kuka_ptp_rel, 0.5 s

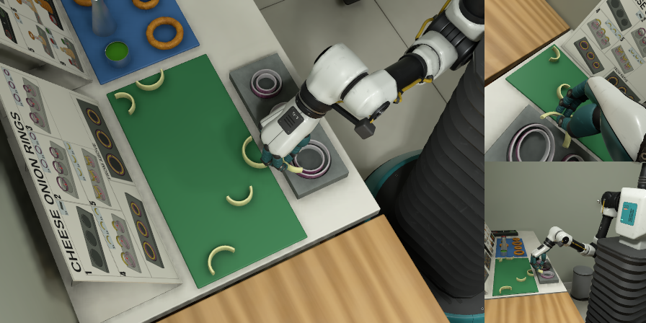R joints 1 6 118 0 -81 9, 431 -268 876, 0 -1 -100, 99 -12 0, 0, tips 15 39 124, 24 54 125, 6 53 125, -10 42 56, -22 42 51. Torso joints 388. Base. Camera 863 93 2065, -28 -31 -91, -75 66 1

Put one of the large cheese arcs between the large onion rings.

PTP_REL {A1 -3.40, A2 0.23, A3 1.25, A4 3.10, A5 2.36, A6 -4.43}
